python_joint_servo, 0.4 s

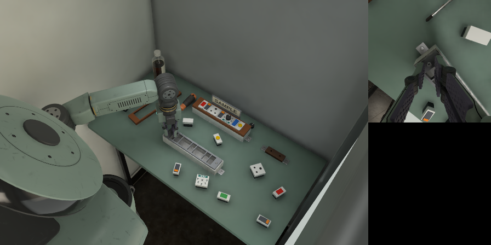R joints -81 91 86 115 87 93 -87, 633 177 60, 0 0 -100, 80 -61 0, 17. Torso joints 604. Base. Camera 94 -374 1130, 45 40 -80, 65 -76 -1
arm.servo_j([-1.416, 1.597, 1.496, 2.014, 1.518, 1.628, -1.520])
arm.gripper.move(0.017)
torso.move(0.604)
base.move(0.000, 0.000, 0.000)

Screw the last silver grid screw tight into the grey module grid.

arm.servo_j([-1.404, 1.628, 1.519, 1.998, 1.499, 1.597, -2.446])
